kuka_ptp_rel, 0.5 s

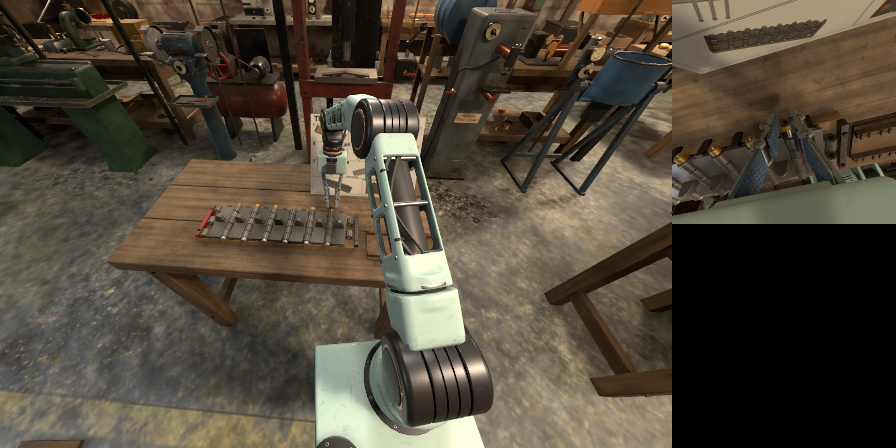R joints -4 57 9 62 -3 77 19, 596 98 51, -26 4 -97, -15 -99 0, 17. Torso joints 360. Base. Camera -3 129 642, 64 -5 -77, -8 -100 0

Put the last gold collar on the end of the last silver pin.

PTP_REL {A1 -0.01, A2 -1.18, A3 0.04, A4 2.47, A5 0.09, A6 -1.28, A7 0.19}
GRIP(0.0)
